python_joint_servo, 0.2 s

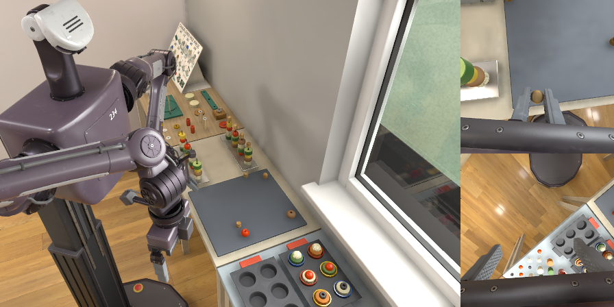R joints -25 137 44 125 -70 38 160, 389 -213 478, 0 0 -100, 0 100 0, 110. L joints -22 77 -67 120 42 -46 -98, 206 351 83, 44 22 -87, 46 -89 0, 19. Torso joints 932. Base. Camera 636 -639 1166, -21 73 -65, 96 27 0
right.servo_j([-0.432, 2.383, 0.760, 2.182, -1.215, 0.659, 2.786])
right.gripper.move(0.110)
left.servo_j([-0.393, 1.344, -1.172, 2.100, 0.733, -0.803, -1.706])
left.gripper.move(0.019)
torso.move(0.932)
base.move(0.000, 0.000, 0.000)

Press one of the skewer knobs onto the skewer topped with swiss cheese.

left.servo_j([-0.453, 1.536, -1.196, 2.230, 0.806, -0.781, -1.640])
left.gripper.move(0.000)
